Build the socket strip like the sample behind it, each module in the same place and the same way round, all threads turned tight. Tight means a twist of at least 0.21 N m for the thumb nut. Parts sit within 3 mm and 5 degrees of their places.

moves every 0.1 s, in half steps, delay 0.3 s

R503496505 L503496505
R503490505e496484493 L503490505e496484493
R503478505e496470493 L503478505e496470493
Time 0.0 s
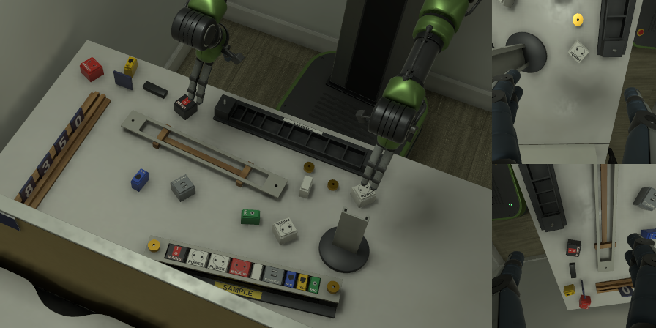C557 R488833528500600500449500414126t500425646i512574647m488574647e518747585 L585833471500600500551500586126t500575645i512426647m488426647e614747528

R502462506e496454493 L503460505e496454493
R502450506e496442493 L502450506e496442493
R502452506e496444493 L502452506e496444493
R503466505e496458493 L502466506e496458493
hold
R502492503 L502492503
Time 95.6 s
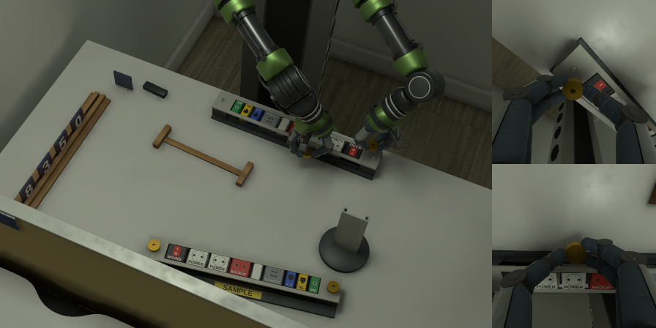C557 R546865500499600500401499515018t500483644i512518646m488518646e485774567 L588865502497600506404498473018t500519645i512484646m488483646e567772570

R451498546502348499500
R449500547502348499500
R450500549500350500500
R450498549496350500500
R448498549492352501500
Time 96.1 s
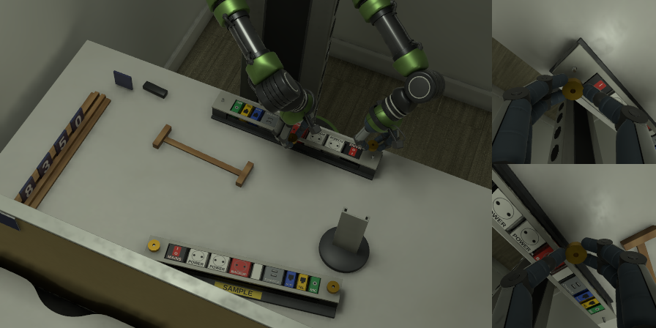C557 R537863508500600498434499425018t500483644i512518646m488518646e485773564 L588865502497600506404498473018t500519645i512484646m488483646e567772570

R446500550487352500500
R448500549488352502500
R448500549489352504500
R447498547495350508500
R447498547500352513500
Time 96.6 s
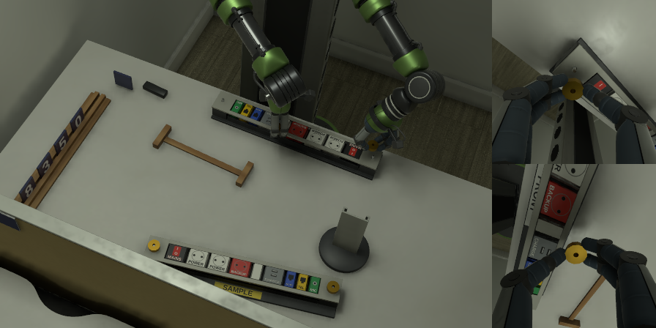C557 R527863516504600494527493404018t500483644i512518646m488518646e483774570 L588865502497600506404498473018t500519645i512484646m488483646e567772570

R448498545504352516500
R448498545506352517500
R447500546506350515500
R447500546503350509500
R445500546500350506500
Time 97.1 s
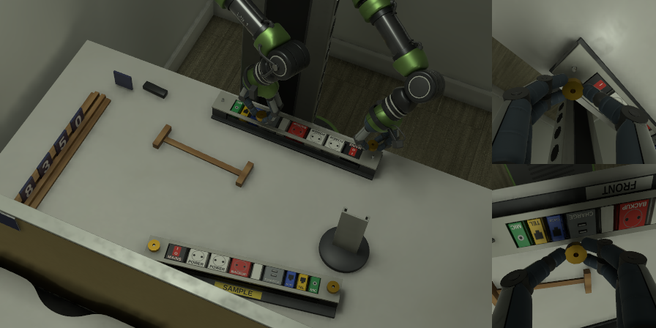C557 R517863525505600496596494471018t500483644i512518646m488518646e475776582 L588865502497600506404498473018t500519645i512484646m488483646e567772570

R445498546499350503500
R447498546499354503500
R448500545498358501500
R457502539498374501500
R465506532498398501500
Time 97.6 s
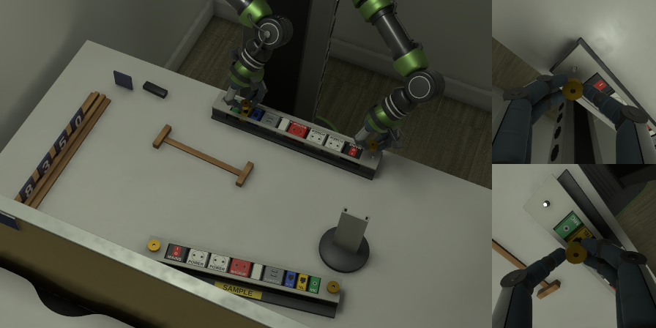C557 R507864534501600500575499566018t500483644i512518646m488518646e457773597 L588865502497600506404498473018t500519645i512484646m488483646e567772570

R478506521497430499500
Rt500512496i500487495m500487495
R496502506
hold
hold
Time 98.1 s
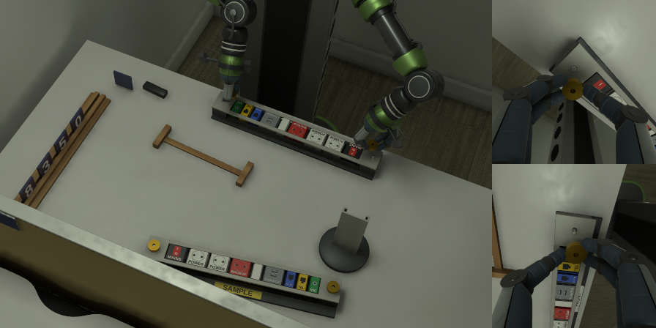C557 R499865540500600500512500599018t500483644i512518646m488518646e446767610 L588865502497600506404498473018t500519645i512484646m488483646e567772570

hold
R500500500500500500500
hold
L500500500 B499500500
R500498496 L500500496 B498499500
R503498490 L503500490 B496498500
R505498485 L505500485 B493496500
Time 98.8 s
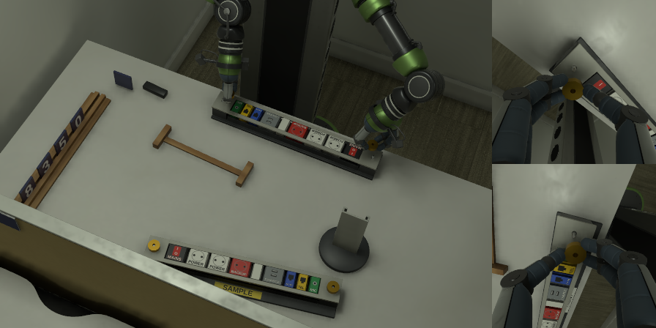C557 R499865540501600500508500600018t500482645i512517646m488517646e446767610 L588865502497600506404498473018t500519645i512484646m488483646e567772571

R505500479 L505498479 B491495500
R508500476 L506498476 B490494500
R508500469 L508498469498500501500 B489493500
R508500465 L510500464 B487493500
R509498460 L509500462 B487492500
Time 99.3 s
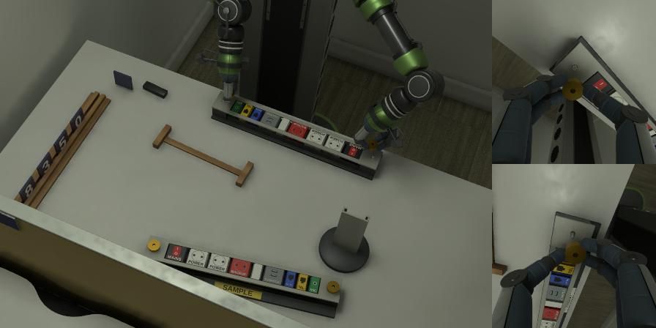C557 R499865541501600500508500600018t500482645i512517646m488517646e448768614 L588865503497600506404498474018t500519645i512484646m488483646e568773572

R509498460 L509500462 B486492500
R511498460 L511498460 B486492500
R509500462 L509498460 B487493500
R510500464 L509498462 B488493500
R508498465 L508498465 B489493500
